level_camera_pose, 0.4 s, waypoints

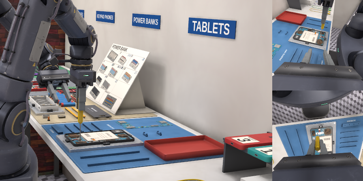R -164 317 1413, 0 100 0, -38 0 93, 15. L -248 329 1574, 44 63 -64, -82 0 -57, 40. Base. Camera 1301, 1 18 98, 100 -4 0
R459579603500600500462500593015 L438582644544563436418500443040 B500500500

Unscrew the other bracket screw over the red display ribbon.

R459581603500600500448500585000 L438582643
